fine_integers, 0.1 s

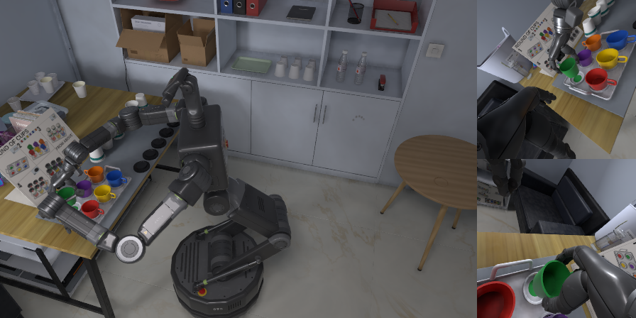R 636 37 864, 0 0 -100, 91 42 0, 65, tips 15 7 124, 23 87 125, 6 87 125, -11 42 58, -22 41 52. L 570 250 934, 0 -1 -100, -65 76 0, 96, tips 15 12 123, 21 -106 124, 4 -106 125, -13 -107 122, -28 -104 102. Base. Camera -85 1235 2094, -3 -75 -66, -100 5 -1
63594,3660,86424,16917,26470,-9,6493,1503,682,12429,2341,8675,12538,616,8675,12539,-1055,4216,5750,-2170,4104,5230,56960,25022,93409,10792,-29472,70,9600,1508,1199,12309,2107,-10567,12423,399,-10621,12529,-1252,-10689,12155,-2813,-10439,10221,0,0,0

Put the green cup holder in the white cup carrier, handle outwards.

63611,3535,85627,16910,26438,68,5001,1513,1553,12426,2379,8353,12544,617,8288,12451,-1072,4230,5731,-2132,4104,5220,56952,24950,93445,10787,-29477,73,9600,1508,1199,12309,2107,-10567,12423,399,-10621,12529,-1252,-10689,12155,-2813,-10439,10221,4,-2,0
